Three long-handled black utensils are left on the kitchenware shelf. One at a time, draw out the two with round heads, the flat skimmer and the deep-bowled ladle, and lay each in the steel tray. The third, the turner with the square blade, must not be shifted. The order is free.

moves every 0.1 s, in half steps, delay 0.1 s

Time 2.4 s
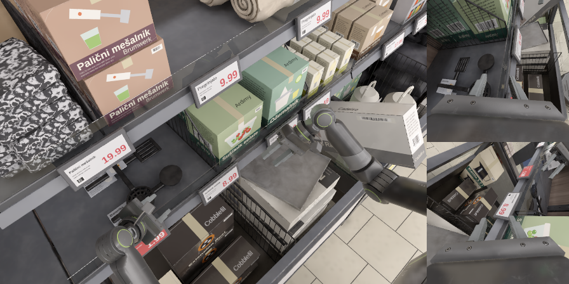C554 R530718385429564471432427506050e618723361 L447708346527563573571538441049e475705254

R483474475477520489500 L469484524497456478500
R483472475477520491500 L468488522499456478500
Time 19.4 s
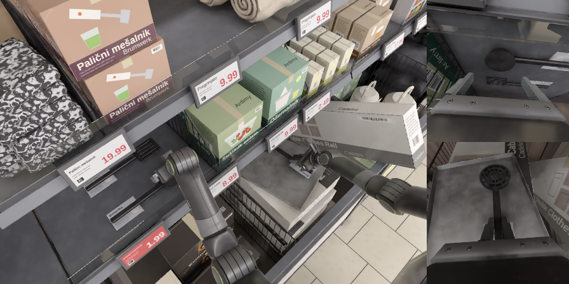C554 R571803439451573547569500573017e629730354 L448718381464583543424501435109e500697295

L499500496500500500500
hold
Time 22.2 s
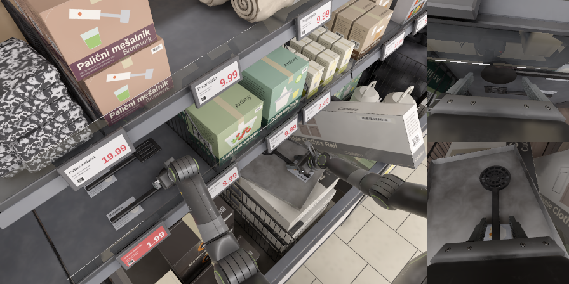C554 R570809438450573547569500573050e623727357 L448728381464583543424500435109e501700294

hold
hold
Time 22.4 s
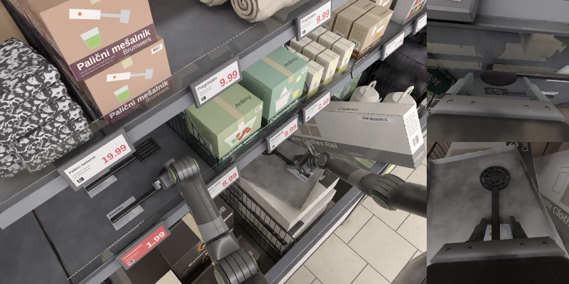C554 R570809438450573547569500573050e623727357 L448729381464583542423500436109e501700294

hold
L501498496502500500460
L501498496502500500460
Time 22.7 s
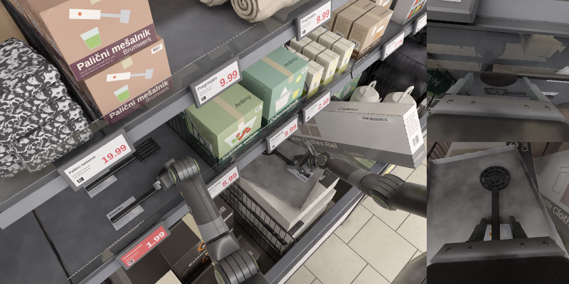C554 R570809438450573547569500573050e623727357 L448729381464583543423500436109e501700294

L501498496500500500460
hold
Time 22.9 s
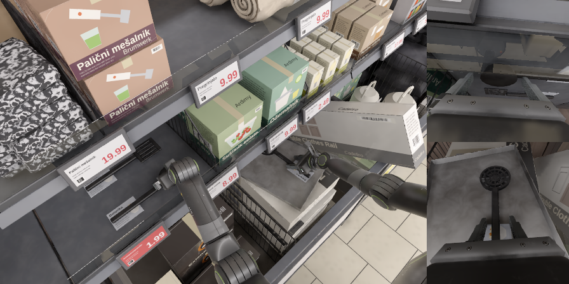C554 R570809438450573547569500573050e623727357 L448729381464583543423500436109e501701294

L501498496500500500460
L501498496500500500460
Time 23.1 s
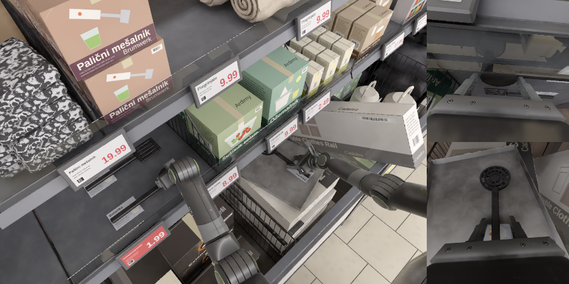C554 R570809438450573547569500573050e623727357 L448729381464583543423500436081e501700294

L501498496500500500490
L501498496500500500490
L501498496500500502490
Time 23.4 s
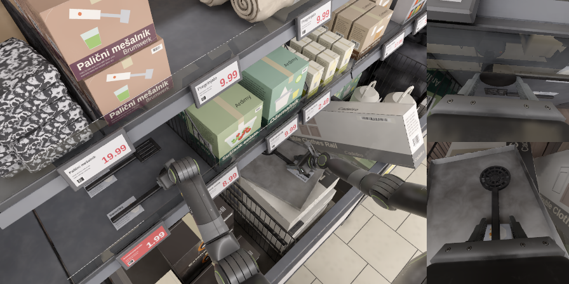C554 R570809438450573547569500573050e623727357 L448729381464583543423500436078e501700294

hold
hold
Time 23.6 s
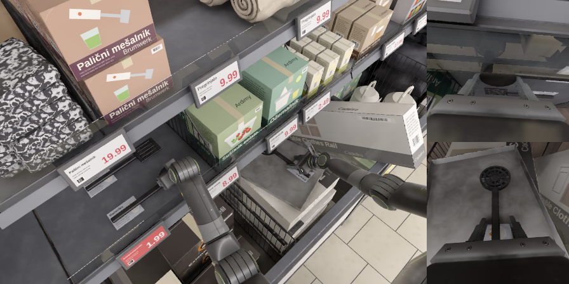C554 R570809438450573547569500573050e623727357 L448729381464583543423499436078e501701294

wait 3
R500486494 L499490494
R500476494499500502500 L499478494
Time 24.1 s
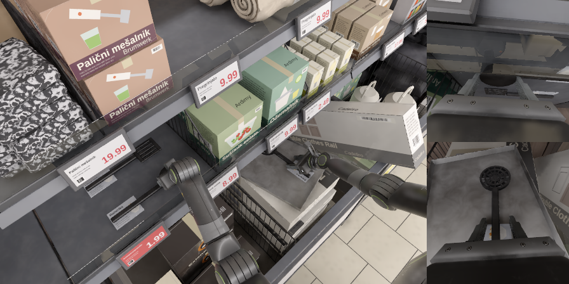C554 R570809438450573547569500573050e623727357 L448729381464583543423499436078e502701294

R506458492 L501458496
R507440488502500500500 L505440495
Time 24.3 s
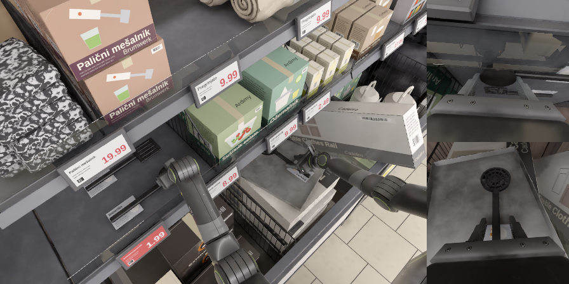C554 R570807438450573546569501573050e625728356 L448728381464583543423499436078e501700294

R506428476508496498500 L511424485
R502418467512492497500 L515416478500502502500
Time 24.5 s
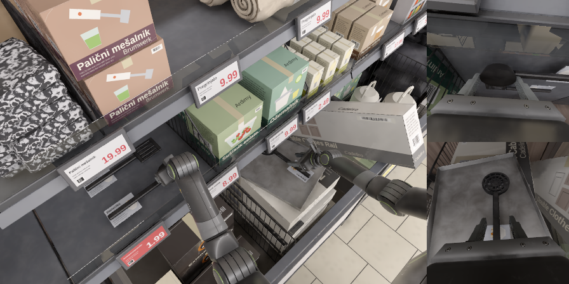C554 R571801437450573547569501573050e631731352 L448721381464583543423499436078e500698295

R494412458516488496500 L520426472503512512500
R484412452519482495500 L525442469506522523500
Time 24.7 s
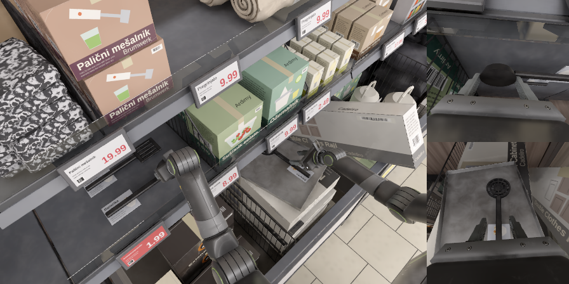C554 R571792434450572548567496575050e638734347 L450712379463582543423499436078e500697295

R477418448521474495500 L529464466505528528500
R474422447521470493500 L529478468503530528500
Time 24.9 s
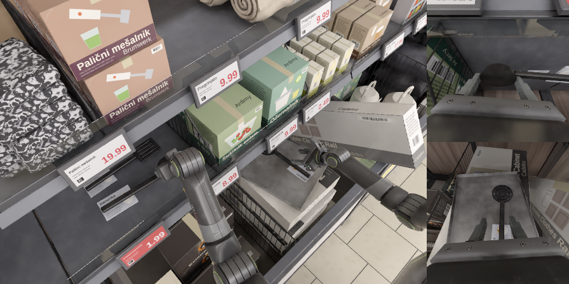C554 R570783429448569550562490578050e642736342 L452706376460578548418494443078e501702293

R472428447520470491500 L531488467501530529500
R468432448520470491500 L532492465501532527500
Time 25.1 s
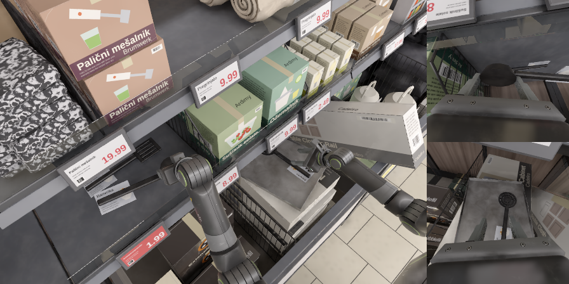C554 R567774423445567550552481583050e644737339 L456703372458573554413485453078e504707290

R468436448518468491500 L532496465496534526500
R468438448518468491500 L534500465494534526500
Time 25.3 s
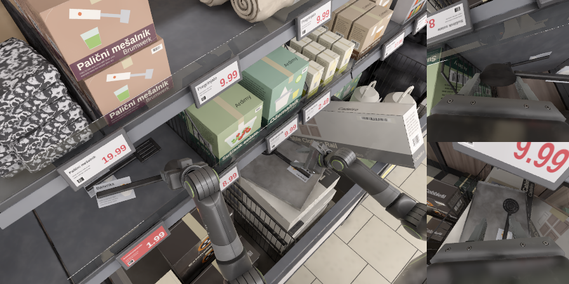C554 R564767418442565548541473587050e645738336 L459702369458568559410476464078e507713287

R467440451518468491500 L534502465492532525500
R467440452518468489500 L534504465490532525500
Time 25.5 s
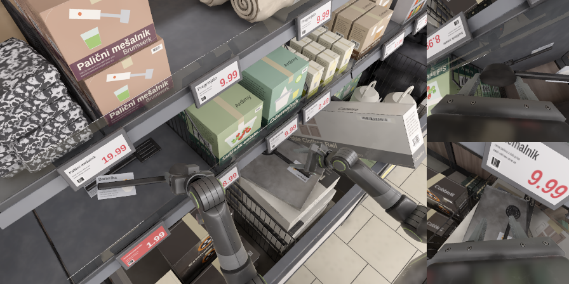C554 R560760412438564546529465589050e644739335 L463702365459566563409466476078e510717284

R466440455518468489500 L536508464489534523500
R462442456518468491500 L534512465487534524500
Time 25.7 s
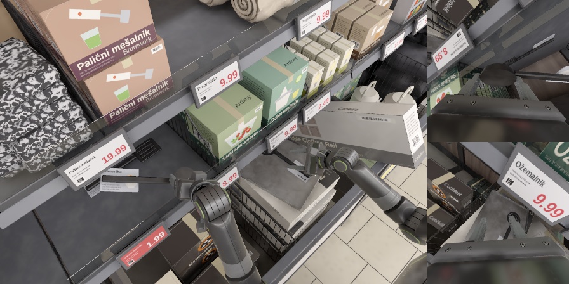C554 R557753407436564542517458589050e642739334 L467703362461564566411456489078e512721281

R461442458518468491500 L533514467487532524500
R461440460518468489500 L531518467487532524500
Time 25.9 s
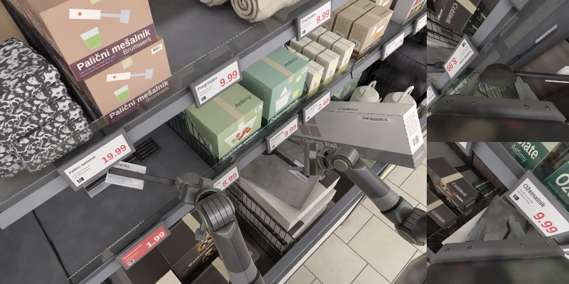C554 R553747403433563539504451587050e639739334 L471704358464564568415448503078e515724278

R461442460518468491500 L528520470488532526500
R461442460521468493500 L526522473488532526500
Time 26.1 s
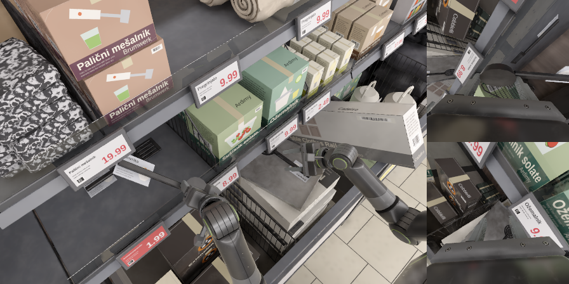C554 R548741398431564535492445583050e634739335 L474706354466564569421441516078e517727275

R459440461521468493500 L526522473487532524500
R460442463518468491500 L524520473487530524500
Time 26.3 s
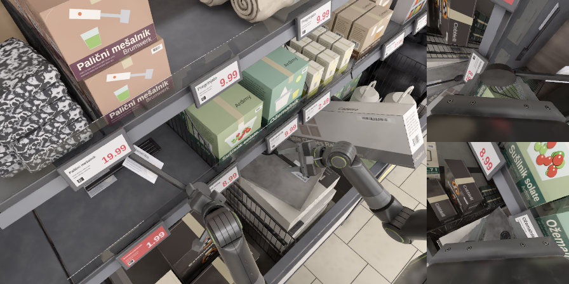C554 R544734394429563532480439577050e629739336 L477709352469564570430434528078e520729273

R460444463519468493500 L521518476488530526500
R460442463519468495500 L519516479488530526500
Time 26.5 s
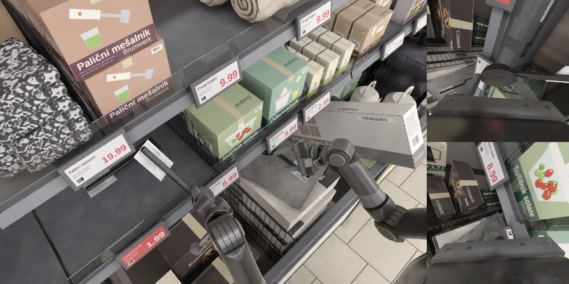C554 R539728390428563527469434569050e623738337 L480711349471564571440430539078e522731270

R460442463521468495500 L517510479488528526500
R460442463521468495500 L515504484488528528500
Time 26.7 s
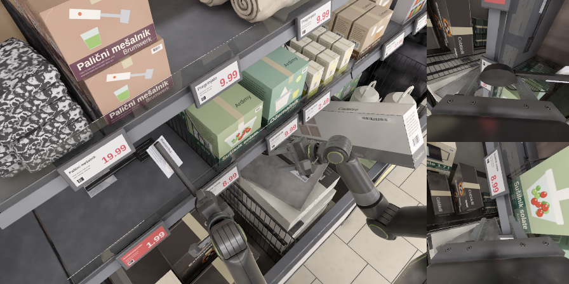C554 R535722387426563523459430559050e617736338 L482713347473565571453427549078e524733268

R460442463519468495500 L511496487491528529500
R460440463520468497500 L510490491491530529500
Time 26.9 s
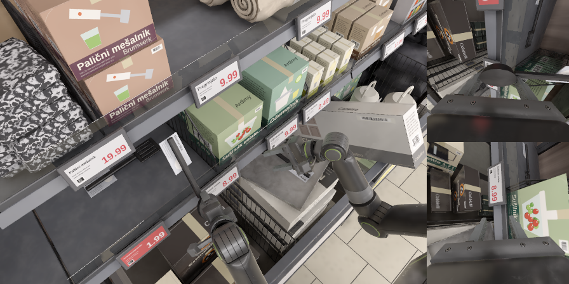C554 R530716383425563519451427547050e610734339 L483714345474565571467425557078e526734267

R462440462522468499500 L509486494489530530500
R462442462522468499500 L505484497489528530500
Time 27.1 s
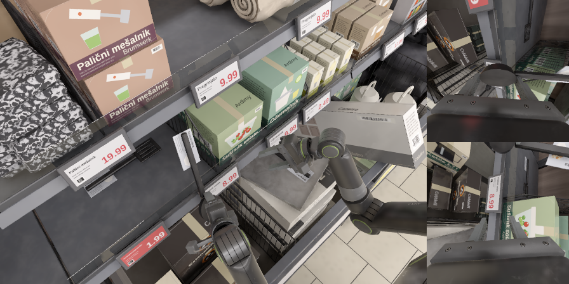C554 R525709379424563515445424535050e603731341 L484713344475565572482424562078e526734267

R462442462521470501500 L502482500489528530500
R462442462521470501500 L502482501489528530500
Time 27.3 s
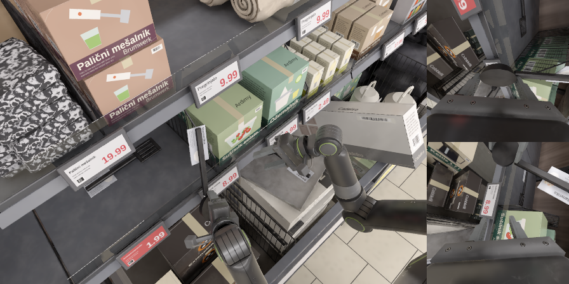C554 R521703375422562511441422521050e596728342 L485712344475565572498426567078e525733268

R462442462523468502500 L501482504486528528500
R464442464521470503500 L501482506485526529500
